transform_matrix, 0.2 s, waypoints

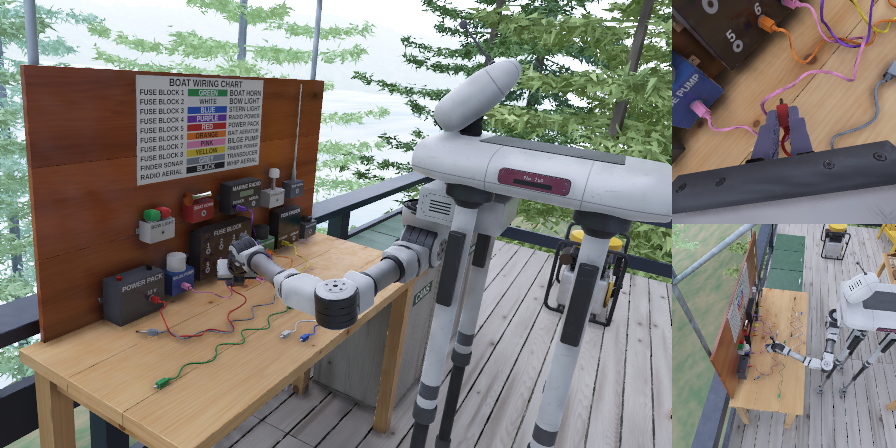R 761 133 78, 53 -47 -71, -66 -75 0, 13. Base. Camera -141 1242 732, 44 -85 -30, -87 -49 11
matrix: 0.532 -0.661 0.530 0.761 -0.468 -0.750 -0.466 0.133 0.706 0.000 -0.709 0.078; gripper: 0.013
base: 0.000 0.000 0.000

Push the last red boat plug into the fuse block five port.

matrix: 0.603 -0.527 0.599 0.781 -0.373 -0.850 -0.372 0.136 0.706 0.001 -0.709 0.079; gripper: 0.000
